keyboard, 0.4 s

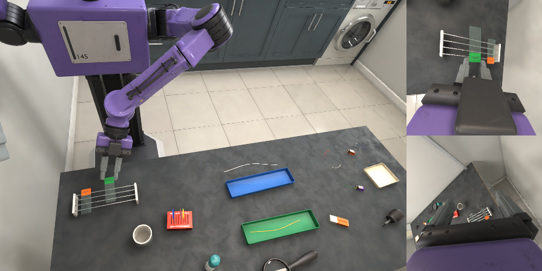R -352 390 221, 25 73 -63, -92 38 8, 94. L -198 643 336, -13 78 -62, -94 -29 -17, 25. Camera 716, 10 78 62, 99 -13 0

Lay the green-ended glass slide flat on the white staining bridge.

L> a1 f14 k1 e1 l2 x3
